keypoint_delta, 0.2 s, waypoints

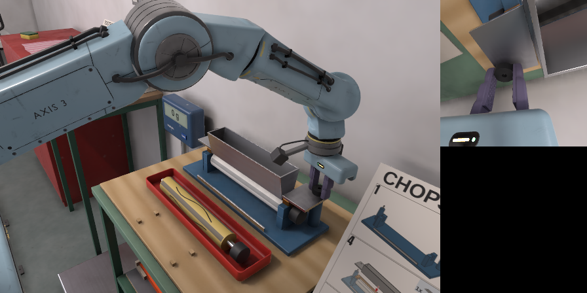R 202 414 577, 0 100 0, -47 0 88, 25. Base. Camera 533, 0 49 87, 100 -1 0

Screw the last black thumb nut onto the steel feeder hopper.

R505500501479500520521500481 B500500500
